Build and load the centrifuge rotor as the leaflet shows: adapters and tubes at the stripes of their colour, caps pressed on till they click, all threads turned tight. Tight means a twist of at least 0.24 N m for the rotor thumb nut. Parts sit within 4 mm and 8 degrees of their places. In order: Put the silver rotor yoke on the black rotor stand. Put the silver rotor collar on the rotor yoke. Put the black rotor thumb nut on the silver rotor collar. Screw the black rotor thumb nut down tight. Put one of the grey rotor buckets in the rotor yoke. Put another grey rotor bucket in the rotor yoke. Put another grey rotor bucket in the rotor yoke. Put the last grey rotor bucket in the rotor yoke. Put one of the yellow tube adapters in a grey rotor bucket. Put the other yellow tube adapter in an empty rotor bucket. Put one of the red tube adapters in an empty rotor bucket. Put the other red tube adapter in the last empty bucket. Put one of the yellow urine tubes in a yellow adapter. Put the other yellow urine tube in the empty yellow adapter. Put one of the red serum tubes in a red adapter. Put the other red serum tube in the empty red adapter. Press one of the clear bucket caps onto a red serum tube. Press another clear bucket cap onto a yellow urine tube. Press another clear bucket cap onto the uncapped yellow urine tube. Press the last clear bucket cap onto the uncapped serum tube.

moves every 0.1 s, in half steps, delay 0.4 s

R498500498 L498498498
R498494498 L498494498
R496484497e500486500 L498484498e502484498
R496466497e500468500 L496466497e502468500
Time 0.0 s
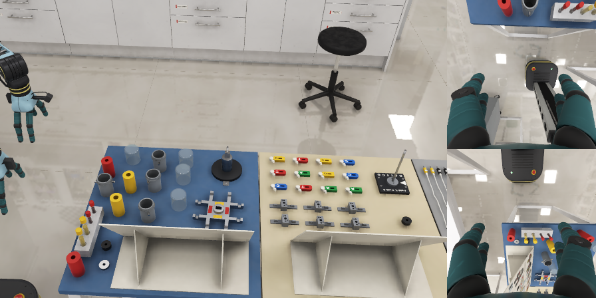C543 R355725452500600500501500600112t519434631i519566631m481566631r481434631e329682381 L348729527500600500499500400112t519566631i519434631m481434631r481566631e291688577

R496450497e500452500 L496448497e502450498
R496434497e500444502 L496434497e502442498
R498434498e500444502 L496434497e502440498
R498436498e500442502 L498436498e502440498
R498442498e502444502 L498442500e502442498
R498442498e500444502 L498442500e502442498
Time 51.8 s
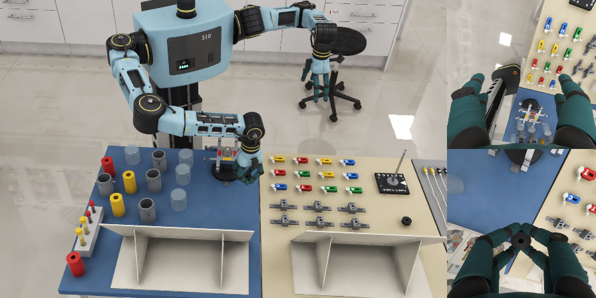C543 R525762504499600500593501537000t519492629i519507629m481506629r481493630e449694501 L586726585500600500522500402112t519566631i519434631m481434631r481566631e579691658

hold
B496501500
R496498501 B486502500
B471504500
B457506500
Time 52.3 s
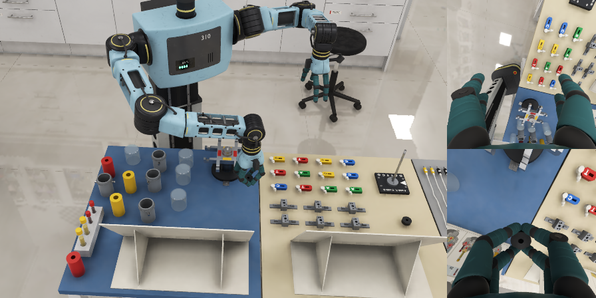C543 R525763503500600500593500537000t519492629i519507629m481506629r481493630e449694501 L586726585500600500522500403112t519566631i519434631m481434631r481566631e579691658

B446508500
B441509499
B441509499
B447508500
B456507500
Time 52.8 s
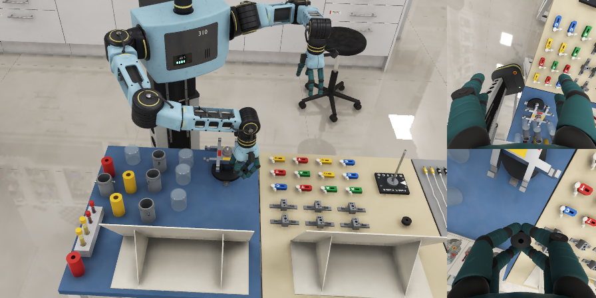C543 R519763519500600500593500537000t519492629i519507629m481506629r481493630e443694517 L580726600500600500522500403112t519566631i519434631m481434631r481566631e572692674

B470505500
B485502500
hold
hold
hold
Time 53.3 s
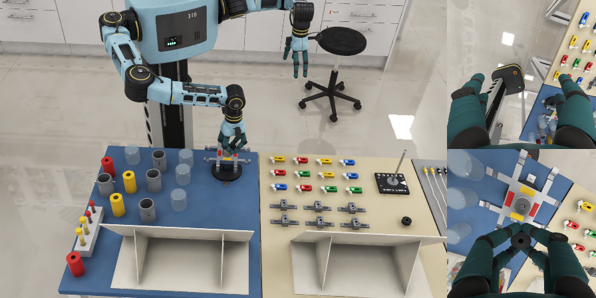C543 R510762544500600500593500537000t519492629i519507629m481506629r481493630e435694541 L571726625500600500522500402112t519566631i519434631m481434631r481566631e565691697

hold
hold
hold
hold
hold
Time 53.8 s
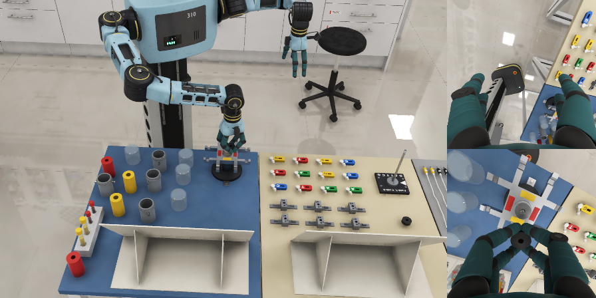C543 R511763543500600500593500537000t519492629i519507629m481506629r481493630e435694542 L571726624500600500522501402112t519566631i519434631m481434631r481566631e564691698

hold
hold
hold
hold
R498500502
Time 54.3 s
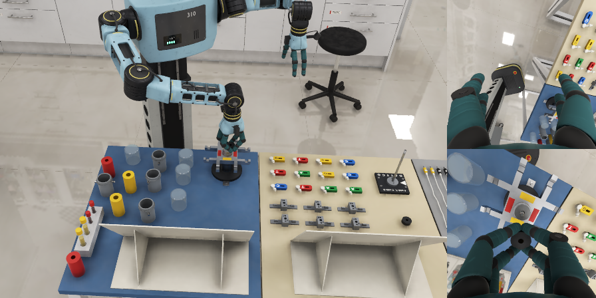C543 R510763543500600500593500537000t519492629i519507629m481506629r481493630e435694542 L571726624500600500522500402112t519566631i519434631m481434631r481566631e564691698

R498502502
hold
hold
hold
hold
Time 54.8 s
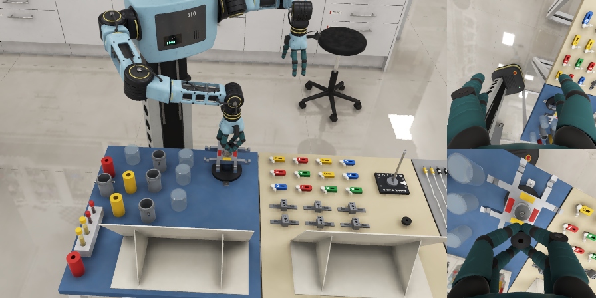C543 R510763544500600500593500537000t519492629i519507629m481506629r481493630e435694542 L571726625500600500522500402112t519566631i519434631m481434631r481566631e564691698

hold
R496500501
R494500501
hold
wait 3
R494502511
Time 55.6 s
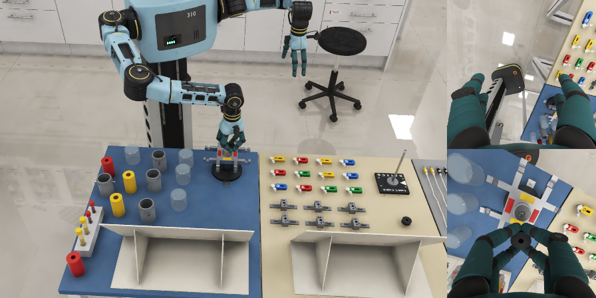C543 R510763544500600500593500537000t519492629i519507629m481506629r481493630e435694542 L571726625500600500522500402112t519566631i519434631m481434631r481566631e564691698

R492504521
R488508530
R488510534
R488514532
R489518528
R493522519
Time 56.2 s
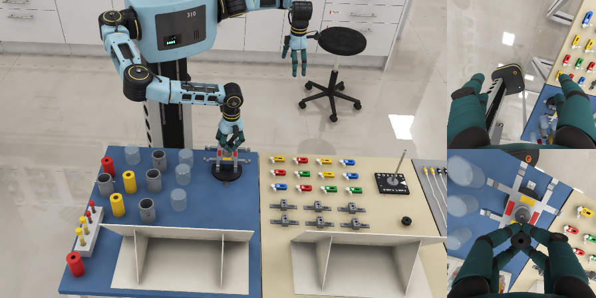C543 R509764546500600500593500537000t519492629i519507629m481506629r481493630e434695541 L571726625500600500522500402112t519566631i519434631m481434631r481566631e564691698

R494524511
R497518506
R498510502
hold
Rt499508497i500485493m500486493r500516492
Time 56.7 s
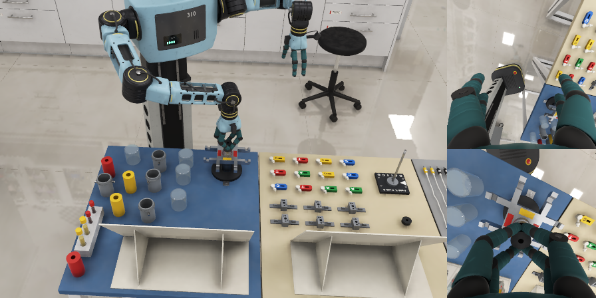C543 R508768551500600500593500537000t519492629i519507629m481506629r481493630e433697542 L571726625500600500522500402112t519566631i519434631m481434631r481566631e564691698

hold
hold
R497498504500542500500
R497498504500586500500
R497498504500620500500e500506502
R497498504500634498500
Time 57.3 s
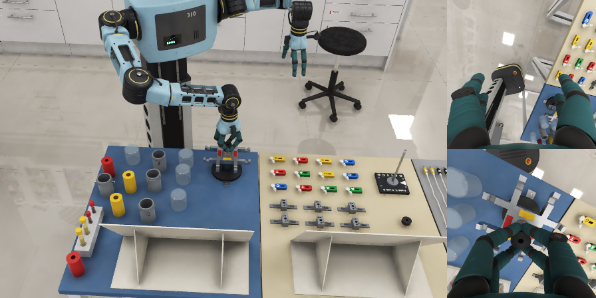C543 R508769551500600500593500537000t520493629i519507630m481506629r481493630e434698542 L571726625500600500522500402112t519566631i519434631m481434631r481566631e564691698

R497498504500638498500
R497498504500640500500
R497498504500640500500
R497498504500640500500e499514504
R497498504500638500500
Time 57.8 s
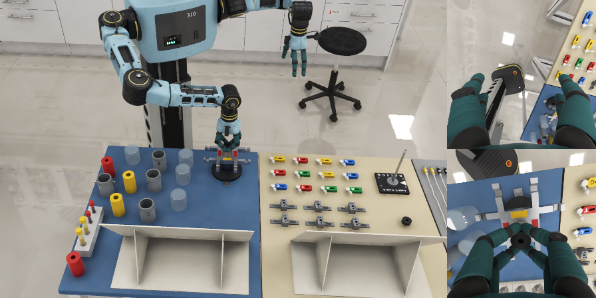C543 R508769551500600500594500466000t520493629i519507630m481506629r481493630e433699542 L571726624500600500522500402112t519566631i519434631m481434631r481566631e564691698

R497498504500638500500
R499498504500640500500
R499498504500640500500e499514506
R499498504498640500500
R499498504498640500500
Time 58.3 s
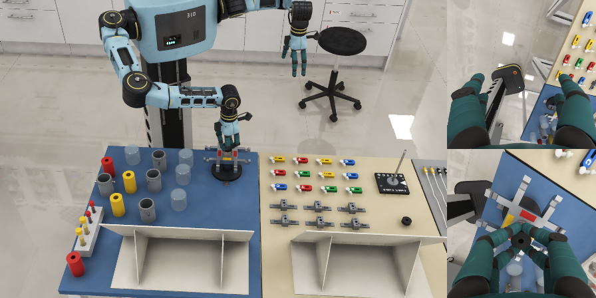C543 R508769551500600500517501402000t520493629i519507630m481506629r481493630e432703543 L571726625500600500522500402112t519566631i519434631m481434631r481566631e564691698

R499498504498640500500
R499498504500632500500
R500498502500596500500e501512506
hold
R500498502500522500500
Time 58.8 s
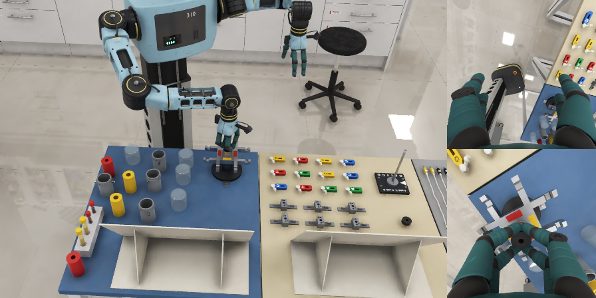C543 R508769551500600500436500423000t520493629i519507630m481506629r481493630e432706544 L571726625500600500522500402112t519566631i519434631m481434631r481566631e564691698

hold
hold
hold
Rt499507497i500486493m500487494r500514493
Rt499499499i500496497m500497497r500504497
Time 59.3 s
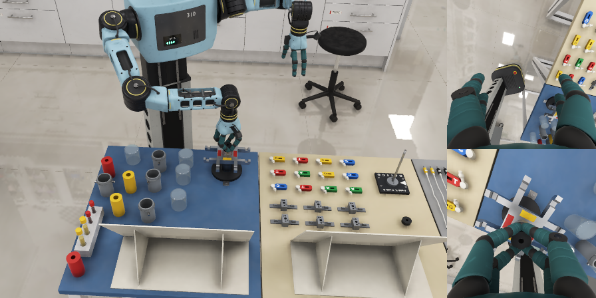C543 R508769551499600500410500456000t520493629i519507630m481506629r481493630e432708545 L571726625500600500522500402112t519566631i519434631m481434631r481566631e564691698

Rt499491502i500507501m500508501r500493501
Rt499489502i500511501m500512501r500489501
Rt499488502i500512501m500513502r500488501
Rt499492501i500510501m500512502r500490501
Rt500498500r500496500
Ri500501500m500501500r500500501
Ri500499500m500498500r500501500
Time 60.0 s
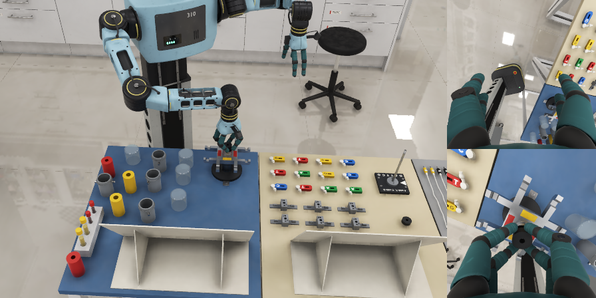C543 R508769551499600500410500456017t519483631i519516631m481515630r481484631e432708545 L571726625500600500522500402112t519566631i519434631m481434631r481566631e564691698

Rt500501500i500498500
R498498502498476498500
R498498502498432498500
R498498502500392500500
R496500501500366500500e505478493
R498500502500356500500
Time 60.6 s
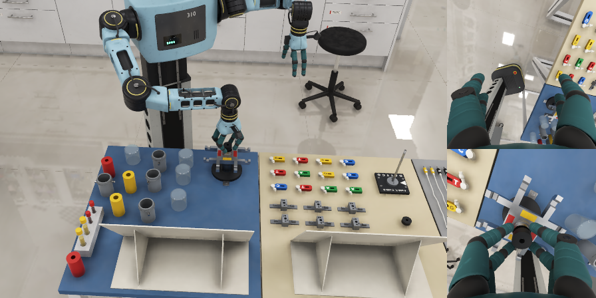C543 R508769551500600500410500456023t519481631i519519631m481519631r481481631e432708545 L571726625500600500522500402112t519566631i519434631m481434631r481566631e564691698

R498500500500354500500
R498498500500354500500
R498498500500354500500e505480495
R498498502500352500500
R496498501500352500500
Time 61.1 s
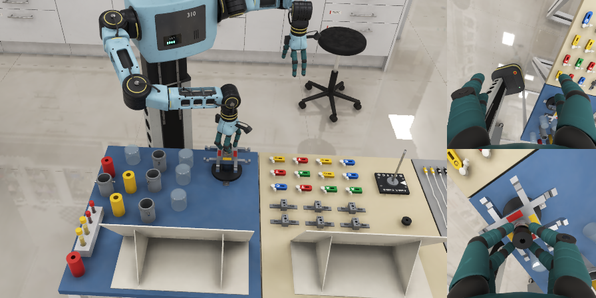C543 R508769551500600500466500406022t518481631i519519631m481519631r481481631e432704544 L571726625500600500522500402112t519566631i519434631m481434631r481566631e564691698

R496498501500352500500
R496498499500352500500e505482495
R498500500500354500500
R498500500500354500500
R498498502500354500500
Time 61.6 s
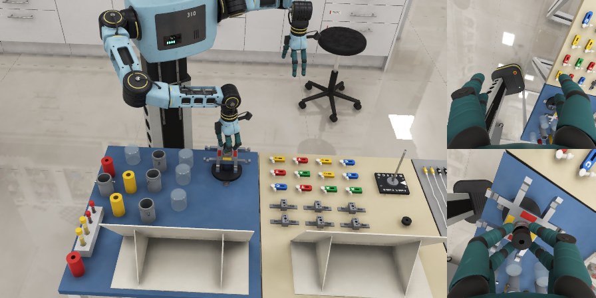C543 R508769551500600500571500429022t518481631i519519631m481519631r481481631e433701543 L571726625500600500522500402112t519566631i519434631m481434631r481566631e564691698

R498498502500352500500e506486499
R498498502500352500500
R498498500500352502500
R496500501500352502500e508486499
R498500502500352500500
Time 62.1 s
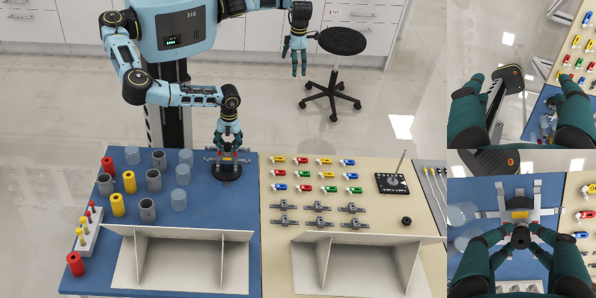C543 R508769551500600500597500523022t518481631i519519631m481519631r481481631e433698542 L571726625500600500522500402112t519566631i519434631m481434631r481566631e564691698

R498498502500354500500
R498498502500354500500
R496498501500354500500e506484499
R496498499500352500500
R498498500500352500500
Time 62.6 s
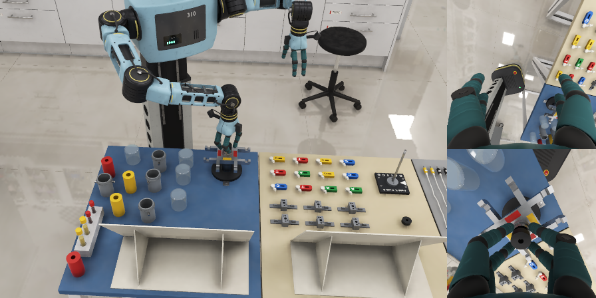C543 R508769551500600500540500592022t518481631i519519631m481519631r481481631e434696542 L571726625500600500522500402112t519566631i519434631m481434631r481566631e564691698

R498500502500352500500
R498498502500352498500
R498498502500352498500e502492500
R496498499500378498500
R496500499498422500500
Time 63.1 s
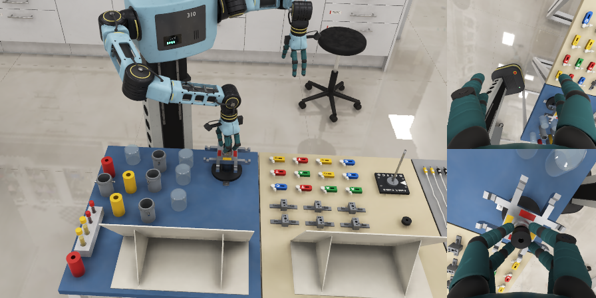C543 R508769551500600500443499582022t518481631i519519631m481519631r481481631e435694541 L571726625500600500522500402112t519566631i519434631m481434631r481566631e564691698

R496500501498462500500
hold
R498498502
hold
Rt500505500i500495500m500495500r500504500
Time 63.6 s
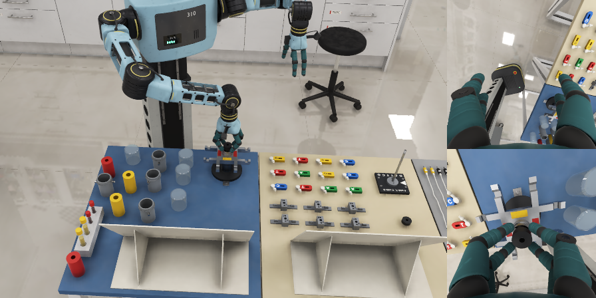C543 R508769551500600500401500513022t518481631i519519631m481519631r481481631e435692541 L571726625500600500522500402112t519566631i519434631m481434631r481566631e564691698

hold
Rt500505500i500495500m500495500r500504500
Rt500505500i500495500m500495500r500504500
Rt500505500i500495500m500495500r500504500
Rt500499500i500499500m500495500r500504500
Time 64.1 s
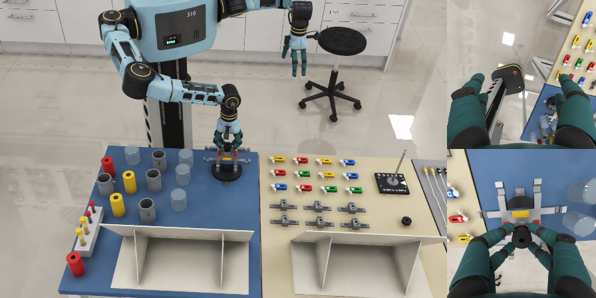C543 R508769551500600500400500510015t518485631i519516631m481516631r481483631e435692541 L571726625500600500522500402112t519566631i519434631m481434631r481566631e564691698

Rt500499500m500499500r500504501
Rm500500499r500504500
Rr500502500
Rt500506498i500491497m500490497r500506497
Rt500510496i500484493m500483493r500513493
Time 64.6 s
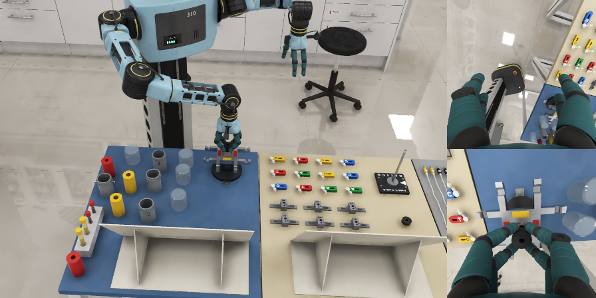C543 R508769551500600500400500510011t519486631i519513632m481512632r481489631e435692541 L571726625500600500522500402112t519566631i519434631m481434631r481566631e564691698

Rt500513494i500479490m500478490r500519490
R498498500500508500500m500482491r500517491
R498498500500546500500t500510496i500483492m500491496r500513494
R498498500500590500500t500508497i500486494m500494497r500510495e500500500
R496498499500624500500
R496498501500640500500t499509496i500484492m500492496r500512494
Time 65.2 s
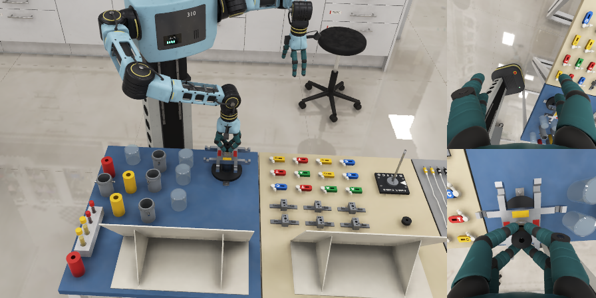C543 R508769551500600500400500510006t519489630i519511631m481505629r481492630e435693541 L571726625500600500522500402112t519566631i519434631m481434631r481566631e564691698

R498498502500644500500t499510496i500483492m500489495r500513493
R498498502500646500500t499511495i500481491m500488494r500515492
R498498502500648498500i500482491e500508502
R498498502500648498500
R498496502500648500500m500485492
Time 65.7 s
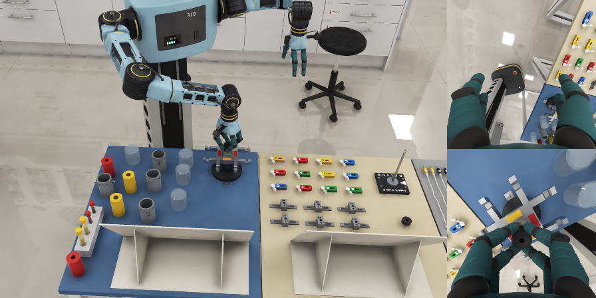C543 R508769551500600500428500570005t519489630i519510630m481506629r481493630e435694541 L571726625500600500522500402112t519566631i519434631m481434631r481566631e564691698

R498496502500646500500
R498496502500646500500e500508502
R498496502500648500500
R498496502500648500500
R498496502500648500500e500506502
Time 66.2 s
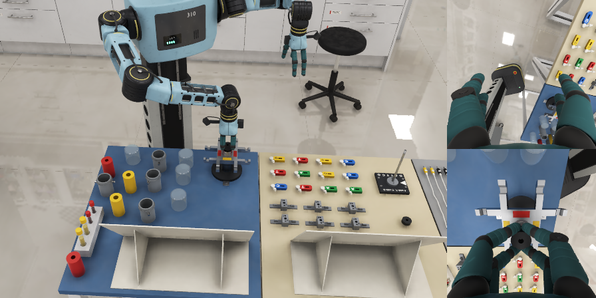C543 R508769551500600500522500598000t519492629i519508630m481506629r481493629e434696542 L571726625500600500522500402112t519566631i519434631m481434631r481566631e564691698

R497496504500646500500
R497496504500646500500
R497496504500646498500
R497496504500648498500
R497496504500648498500e497514504
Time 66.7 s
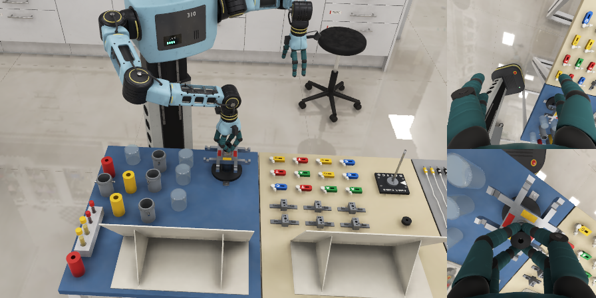C543 R508770551500600500595500532000t519492629i519508630m481505629r481493630e434698542 L571726625500600500522500402112t519566631i519434631m481434631r481566631e564691698

R497496504500648500500
R497496504500648500500
R499496504500646498500e497514504
R499496504500646498500
R499496504500646498500
